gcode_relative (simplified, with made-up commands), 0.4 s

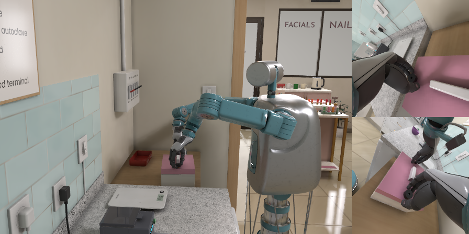R 508 -89 982, 1 -1 -100, 11 99 -1, 34, tips 15 22 124, 21 71 125, 4 72 126. L 495 92 983, 0 0 -100, -58 -81 0, 34, tips 15 -22 124, 21 -71 126, 4 -71 125. Base. Camera 369 1535 1508, 9 -98 -20, -100 -10 1

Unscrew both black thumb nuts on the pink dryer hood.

T1 G91 G1 X-0.6 Y1.2 Z0.3 A0.0 B0.2 C-31.0 S34.0
T2 G91 G1 X-1.0 Y-0.9 Z0.0 A-0.2 B0.0 C-31.5 S33.7
